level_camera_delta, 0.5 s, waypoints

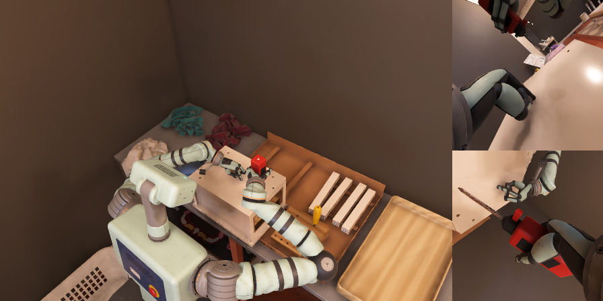R 54 968 903, 68 26 68, -71 0 71, 13, tips 11 20 106, 19 50 100, 4 40 97. L -42 1129 1003, 44 88 -17, -82 48 32, 0, tips 18 -37 67, 15 -38 104, 5 -37 62. Base. Camera 1373, -6 69 72, 100 9 0

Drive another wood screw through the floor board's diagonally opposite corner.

R500497500500500500487t502522496i497479489m500487490 L500503500500500500500t500500500i499498501m500500501 B500500500
